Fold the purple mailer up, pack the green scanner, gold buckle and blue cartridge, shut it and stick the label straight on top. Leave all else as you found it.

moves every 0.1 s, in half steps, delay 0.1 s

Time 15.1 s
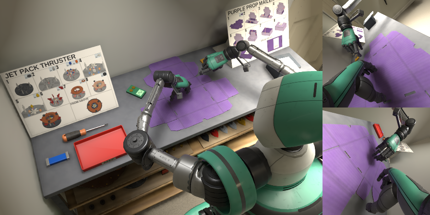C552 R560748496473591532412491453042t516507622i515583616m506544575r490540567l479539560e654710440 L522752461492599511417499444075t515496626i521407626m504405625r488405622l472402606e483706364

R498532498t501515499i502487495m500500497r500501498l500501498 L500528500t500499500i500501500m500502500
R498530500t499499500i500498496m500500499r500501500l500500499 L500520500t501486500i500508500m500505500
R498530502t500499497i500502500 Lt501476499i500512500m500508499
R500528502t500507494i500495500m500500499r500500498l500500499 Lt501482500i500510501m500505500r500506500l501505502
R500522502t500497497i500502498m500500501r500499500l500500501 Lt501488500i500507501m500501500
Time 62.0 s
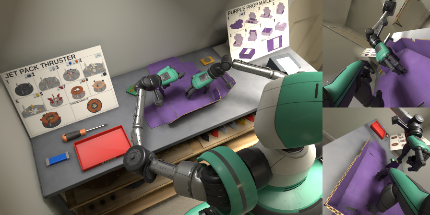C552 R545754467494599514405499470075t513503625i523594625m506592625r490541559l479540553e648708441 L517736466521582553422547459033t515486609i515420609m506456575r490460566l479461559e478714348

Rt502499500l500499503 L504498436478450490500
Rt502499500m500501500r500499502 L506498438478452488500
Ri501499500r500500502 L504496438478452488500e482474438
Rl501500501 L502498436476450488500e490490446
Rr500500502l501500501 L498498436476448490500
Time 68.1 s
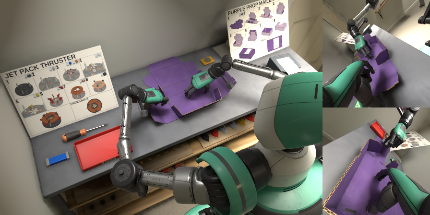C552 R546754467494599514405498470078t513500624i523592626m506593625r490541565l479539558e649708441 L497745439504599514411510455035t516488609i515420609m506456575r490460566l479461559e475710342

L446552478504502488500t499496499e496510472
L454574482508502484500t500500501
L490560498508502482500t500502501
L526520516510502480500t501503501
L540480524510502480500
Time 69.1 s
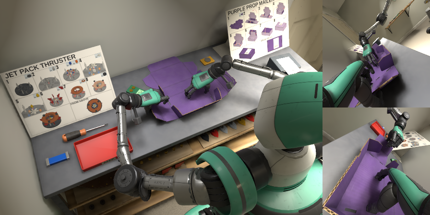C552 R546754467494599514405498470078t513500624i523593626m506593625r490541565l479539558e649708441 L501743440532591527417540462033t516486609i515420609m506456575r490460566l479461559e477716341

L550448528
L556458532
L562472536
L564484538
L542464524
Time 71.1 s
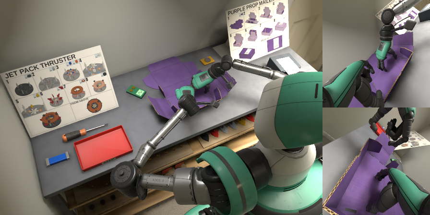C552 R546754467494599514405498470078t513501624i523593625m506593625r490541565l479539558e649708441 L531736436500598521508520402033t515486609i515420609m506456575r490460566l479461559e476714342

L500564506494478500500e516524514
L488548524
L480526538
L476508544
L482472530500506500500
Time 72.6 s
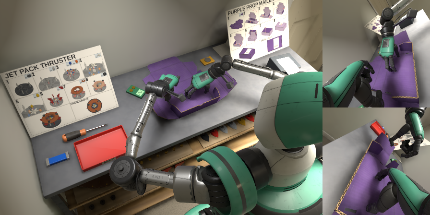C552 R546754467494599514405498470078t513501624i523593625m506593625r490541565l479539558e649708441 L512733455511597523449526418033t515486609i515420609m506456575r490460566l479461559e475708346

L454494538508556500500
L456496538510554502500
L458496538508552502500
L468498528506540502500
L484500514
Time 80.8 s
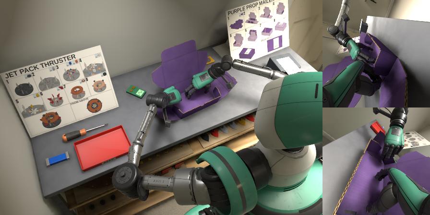C552 R546754467494599514405498470079t513500624i524594625m506593625r490541565l479539558e649708441 L510749452482587546410504457001t513462624i523446625m506445624r490457556l478458550e476713341

L488462524470494484500t501501500i500497500m500498500
L488462524470494484500t501505500i500494500m500494500r500501501l500501501
L490464522472496484500t501507500i501493500m500494500r500501502l501503503
L494478514482498490500i501494500m500495500r500502506l500501504
Lm501497501r500501504l500501503
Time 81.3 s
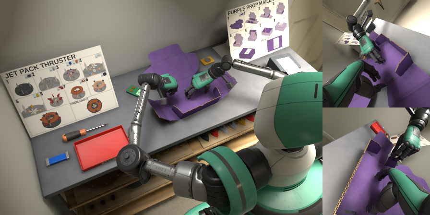C552 R546754467494599514405498470079t513499624i524594625m506593625r490541565l479539558e649708441 L508740456493597523413505452015t514468624i523439625m506438624r490459559l478460553e479708355

L498502502t501501501l501501505
Lr500502503l501501504
L498502504r500502503l501500504
Lr500501503l500500502
L492502504502500492500
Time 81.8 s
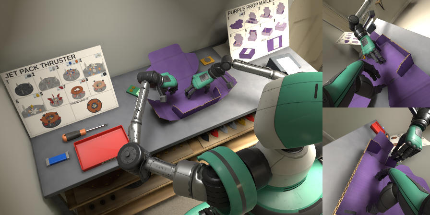C552 R546754467494599514405498470079t513499624i524594625m506593625r490541565l479539558e649708441 L508740456493597523413505452017t515469625i524437625m507437625r490461564l479461559e479707355

L482498506506504480500r500499501
L474496508510506470500t500501500r500499501
L470496510512504466500r500499501
L478508508508504474500t500497500i500499501m500501500
L490524506502502488500t501492498i500501500m500503499
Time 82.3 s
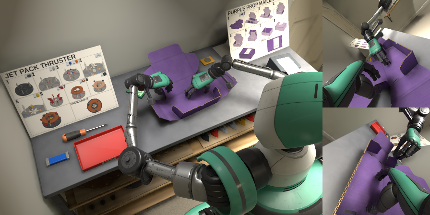C552 R546754467494599514405498470079t513499624i524594625m506593625r490541565l479539558e649708441 L504739457517594530415529456017t515469625i524437625m507437625r490460566l479461559e480712354

L498532504t500498499i500501500m500502500
L498528504500500500500t500501500i500502500
L498518504i500502500
hold
hold
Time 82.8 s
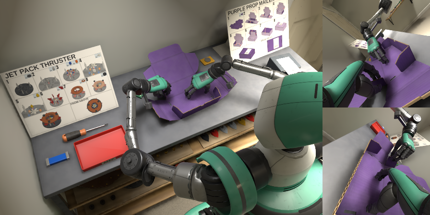C552 R546754467494599514405498470079t513499624i524594625m506593625r490541565l479539558e649708441 L504744457518594530415531457013t515467624i524439625m507439625r490460566l479461559e481714354

Lt500497500i500502500m500503500
Lt500495500i500504500m500505500
Lt500495500i500504500m500505500
Lt500495500i500505500m500506500
Lt500495500i500505500m500506500
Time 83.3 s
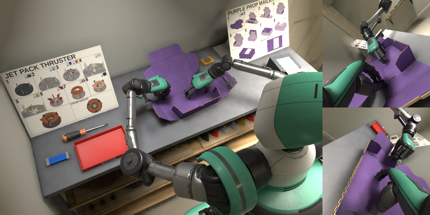C552 R546754467494599514405498470079t513499624i524594625m506593625r490541565l479539558e649708441 L504744457518594530415530456003t515462625i524444625m507445626r490460566l479461559e481714354

Lt500500499i500505500m500501500
Lt500494498i499502499m499504498
Lt502483494i498505497m499508495r500500498l500499498
Lt503474489i497509495m499513493r500500497l501500497
Lt504472487i498511495m499515492l501499497
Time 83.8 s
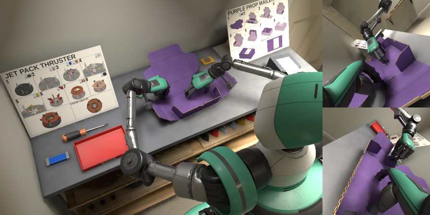C552 R546754467494599514405498470079t513499624i524594625m506593625r490541565l479539558e649708441 L504744457518594530415530457000t515460624i523447624m507446626r490460564l479461558e481714354

L500502502r500500497l501499498
L500508500502500502500r500500497l500500498
L502514498506498506500t504474488i497511495l500500498
L510516490512498516500r500500497l500500498
L518518482514496524500e482500452
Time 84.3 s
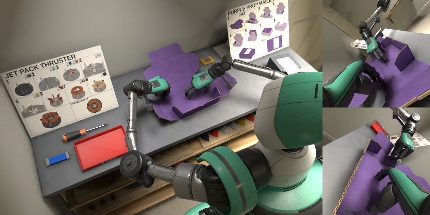C552 R546754467494599514405498470079t513499624i524594625m506593625r490541565l479539558e649708441 L504745456512593536414528457000t514459624i524448624m506446626r491460560l479460554e480715350

L524520480514496524500m499515492r500499497l500499498e482496452
L524524480512496522500
L522528482510494522500
L520530484508494520500r499499499l500499499
L518534486506494520500
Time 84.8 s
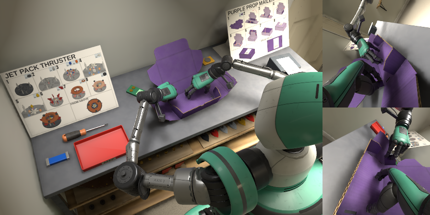C552 R546754467494599514405498470079t513500624i523594625m506593625r490541565l479539558e649708441 L510747451491587548411515456000t511460624i524449624m501447625r490459557l478459552e476714339

L516538488504492518500t509473487r499499499
L514540490504492518500
L512540492504492516500
L506530498502496510500
L500520502
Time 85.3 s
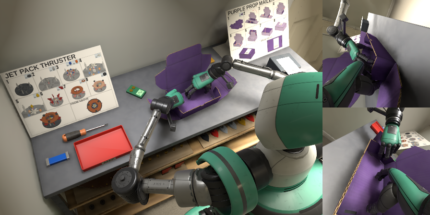C552 R546754467494599514405498470079t512500624i523594625m506593625r490541565l479539558e649708441 L513752448475581553412504452000t512459624i524448624m501447625r490458556l478458551e475715335

hold
Li497512495m504515492r500499499
R502516504
R502486504 L496514504
R500450502 Lt507474488i496513494m501515493r500499500
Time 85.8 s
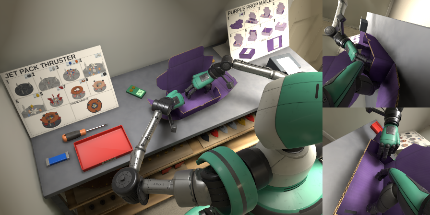C552 R546754467495599513405499470079t514500625i523594625m506593625r490541565l479539558e649708441 L513753449475581553412504452000t513459624i525448625m505447625r490457556l478458551e475715335

R498418502t501499500m500501500r500500502l500500501e502462512
R500412500 Li495514493m500514493
R500414500
R506422506498500502500t500502500i500498500m500497500 Lm502515492
R538452520492492514500t500507500i500492500m500491500 Lt509474488i499513494m503516491
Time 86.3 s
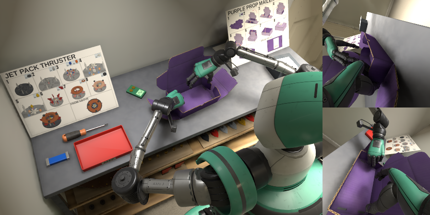C552 R547731467494599513405498470078t515500625i523593626m506594625r490541566l478539559e649699444 L513753449475581552412504452000t511459623i520447625m502447625r490457556l478458551e475715335

R574484537486486528500t500511500i500489500m500488500
R594502547484484536500t500510500i500489500m500488500 Lm500514492
R596504549484482536500t500510500i500489500m500488500 Lm498513494
R594504547482482536500t500509500i500488500m500488500e546522478
R590504547482482536500t500509500i500488500m500489500e530518482
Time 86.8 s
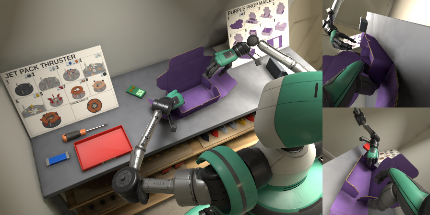C552 R569729478463593497416465459044t515515625i523575626m506574625r490541566l478539559e666706438 L513753449475581552412504452000t513459624i522448625m507447625r490457556l478458551e475715335

R590504547482482536500t500510500i500494500m500495500e510518490
R590508547482482536500t500502499i500497499m500498499
R584526543484482532500t501515496i499490498m500491497r500500498l500500499
R572548538488486526500t500503500i500499500m500499500r500499500l501500500
R548572526492490514500t500508499i500497500m500497500r500500499
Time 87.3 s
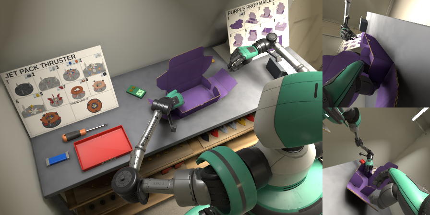C552 R591733489437575478439435455019t516530623i523563625m506564624r490540565l479539559e663710437 L513753449475581552412504452000t513459624i522448625m507447625r490457556l478458551e475715335

R524582512496496504500t501517495i499493498m499493498r500500497l500500498
R508558504t500497501i501502501m500502501r499500500l500500501 Lt509474488m498514492
Ri501505501
R498504500r500500502
hold
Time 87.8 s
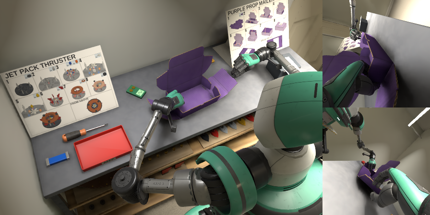C552 R594744490436573475441433455024t515527624i524566625m506567625r490540566l479539560e657713438 L513753449475582552412504452000t512459624i522448625m502447625r490457556l478458551e475715335

Ri500501500 Lm503515491
hold
R498502502
R498502504 Lm498513493
hold
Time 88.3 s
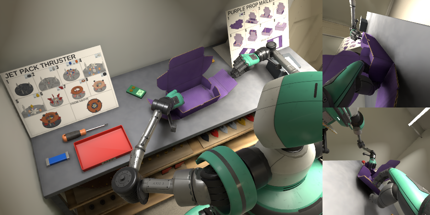C552 R594744490436573475441433455026t515526624i524567625m506567625r490540566l479539560e657713438 L513753449475581552412504452000t514459624i522448625m508447625r490457556l478458551e475715335

hold
hold
R486506500512500480500
R474510498520502468500
R472498494504498492500
R470484490484494524500e468504506
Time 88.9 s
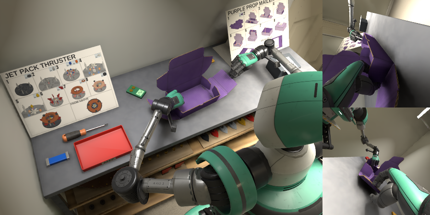C552 R591745490447583482433445450025t515526624i523564624m506567625r490540566l479539560e658712438 L513753449475582552412504452000t514459624i522447625m508447625r490457556l478458551e475715335

R462472484478494536500i501505501e466510504
R456468478482496532500
R450468470488498520500i500501500
R442472464494498510500
R438482462i500499500
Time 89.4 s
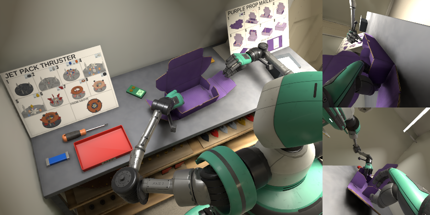C552 R579737484430564468450424457027t515526624i524568625m506567625r490540566l479539560e654716437 L513753449475582552413504452000t515459624i522447625m508448625r490457556l478458551e475715335

R436494462500500498500i500499500
R438504464506502490500
R446510466512504482500e514498498
R462512476520506468500e524480504
R476510484526508458500e526466510 Lm497513492
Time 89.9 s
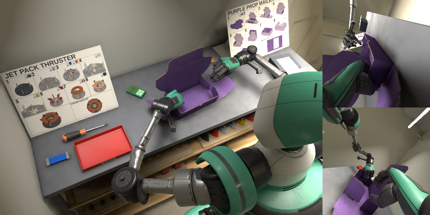C552 R563737474437572473443432454026t515526624i524567625m506567625r490540566l479539560e657717436 L513753449475582552413504452000t515459624i522447625m508448625r490457556l478458551e475715335

R484512490530510454500
R488514492530510452500
R492522494530508452500
R494530496528508456500
R498540498522506466500
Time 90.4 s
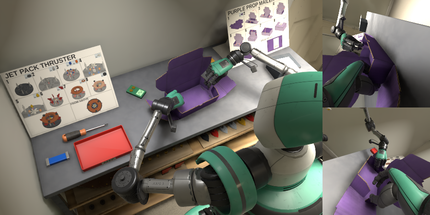C552 R561743472474596500418478447026t515526624i524567625m506567625r490540566l479539560e658707440 L513753449475582552412504452000t514459624i522447625m505448625r490457556l478458551e475715335

R502544500514504476500t500503500i500498500m500497500
R502528502508502488500t500505500i500496500m500495500
Rt500505500i500495500m500495500
Rt500505500i500495500m500495500
Rt500505500i500495500m500495500
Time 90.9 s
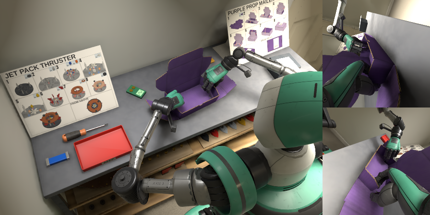C552 R562750473489599510415496448017t515531625i524563625m506562625r490540566l479539560e657707440 L513753449475582552412504452000t514459624i522447625m505448625r490457556l478458551e475715335

Rt500505500i500495500m500495500
Rt499505500i500495500m500495500
Rt499505500i500495500m500494500
Rt500505500i500495500m500494500
Rt500505500i500495500
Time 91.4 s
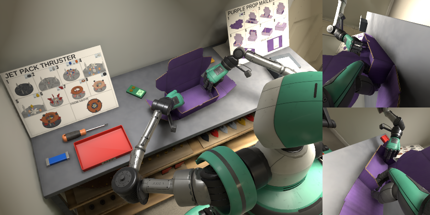C552 R562750473488599510415495448001t515538625i524555626m506553626r490540566l479539560e657707440 L513753449475582552412504452000t514459624i522447625m505448625r490457556l478458551e475715335

Rt501506498i499497499m500497498
R500502500t502516493i497493496m499494495r500500497l500500497
Rt503524489i497489495m499491494
Rt504525488i497487494m499489494r500500497l501500497
Rt504523488m499488493r500500497l501501497
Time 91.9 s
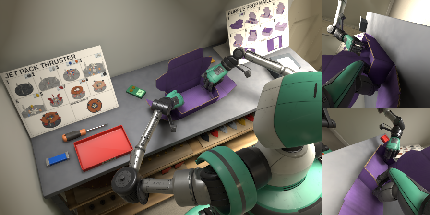C552 R562750472488599510415495448000t515545622i523550624m506551624r490540563l479539557e657707440 L513753449475582552412504452000t514459624i522447625m505448625r490457556l478458551e475715335

Rt504524487i497490495m498487493r500500497
Rt503521490i498491496m498489494r500500497l500500498
R500504502t503512495i499494498m500493497r500500497l500500498 Lt507474488m500512493
R502512502t502506498i499497499m500495498l500500498
R502516502498500500500t501504498i499498499m500496498r500501497l500501498
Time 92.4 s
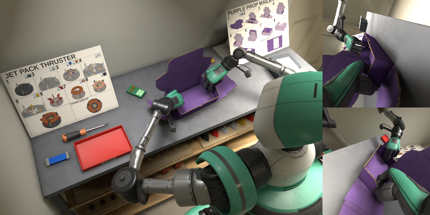C552 R562751473488599510415495447000t515546622i524551625m506551625r490540559l479540553e657707440 L513753449475582552412504452000t514459624i522447625m508448625r490457556l478458551e475715335

R502516502496500504500t501504498m500496498l500501498 Li498513494m496513493
R502512502
R502506502498500502500t501504499i499498500m500497499r499501499l500501499
Rt501503499r499502500
Rt501505498i499498499
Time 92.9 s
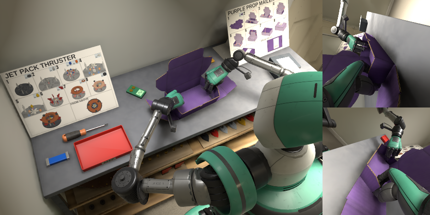C552 R562754473486599508415492448000t515544623i523551625m506551625r490541556l478542551e657709439 L513753449475582552413504452000t515459624i522447625m509448625r490457556l478458551e475715335

Rt501503499i500499499
R500510500t501502500m500498499l501500501
R500524500t501500500r500500502l501499502
R500530502i499500500r500499503l501499503
Lm496514492
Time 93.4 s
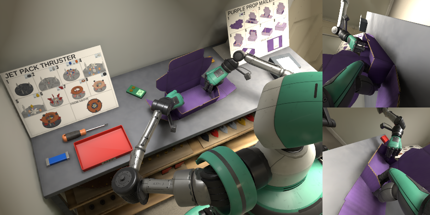C552 R562754473485599508415492448000t514543623i523551624m506551625r490542558l479541553e657709439 L513753449475581552413504452000t515459624i522447625m509448625r490457556l478458551e475715335

Ri500501501
Rt502502500
hold
Ri500501500
R500516502500500500500m500499500r500500501e504498500
R498496504t501498500i500504501m500502500r500499503l501499502
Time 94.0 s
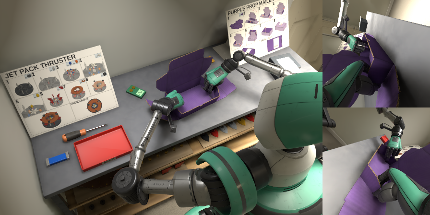C552 R562754472486599508415492448000t514543623i523551624m506551625r490542559l479541554e657709439 L513753449475582552413504452000t515459624i522447625m508448625r490457556l478458551e475715335

R498460504500500502500t501493501i501507501m500507500r500498504l500499504
R496414502t500492501i501507501m500508500r500498504
R506400506494500506500t500493501r500499503l500500503
R522418516484498514500t500492500i500507500m500508500r500500502
R538452530472498522500
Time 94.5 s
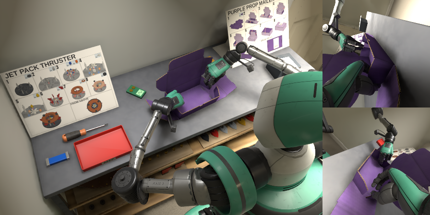C552 R563738474482598504416487448010t515534624i524559626m506559625r490540565l479540558e658704441 L513753449475582552412504452000t515459624i522447625m508448625r490457556l478458551e475715335

R552488542464496530500t500496500l500499501 Li499512495m496515492
R550522542462496532500e490524494
R538552534468496528500e478528496
R518570518480498518500e470530496 Li497511495m496515491
R496574500e474532496
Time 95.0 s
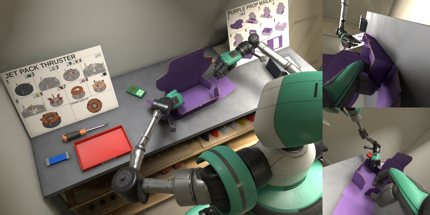C552 R573740482458587476425451455020t515529624i524564625m506565625r490540566l478539560e655710439 L513753449475582552413504452000t516460624i525447625m509448625r490457556l478458551e475715335

R474554484498500500500e482522494
R456528472e488516496 Lm499513493
R446504468e490510498
R444502466e490510498 Lm500512493
R470498482m501500501 Lm501510494
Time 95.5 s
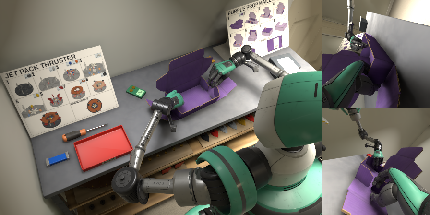C552 R564749476457586474426449455020t515529624i524564625m506565625r490540566l478539560e651715438 L513753449475582552412504452000t515459624i525447625m504448625r490457556l478458551e475715335

R518492512 Lm500511494
R550480532 Lm499513493
R558468536
R548452530
R536432522 Lm496515492
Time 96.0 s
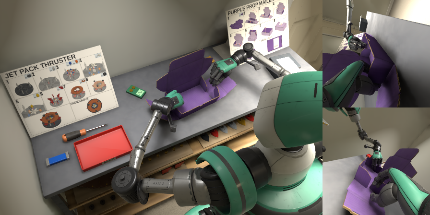C552 R571744481457586474426449456020t515529624i524564625m507565626r490540566l478539560e654711439 L513753449475582552413504452000t516459624i525447625m509448625r490457556l478458551e475715335

R522438514
R510468506
Lm499512493
R500500500
Lm501510495
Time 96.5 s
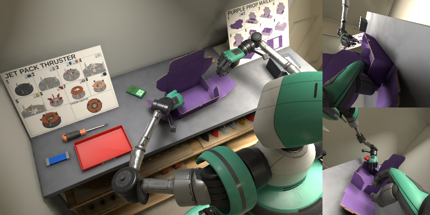C552 R575734483457586474426449455020t515529624i524564625m507565626r490540566l478539560e656708440 L513753449475582552412504452000t515459624i525447625m502448625r490457556l478458551e475715335

R518494508510500496500t500495500i500506500m499505499e518484500 Lm504509496
R554484526528502486500t500489500i500512500m499511499
R562502528532502484500t500484500i500516500m500515500 Lt505475488i496513494m501512493
R536548516518502490500
R502574502m500506500 Lt504475488m499513492
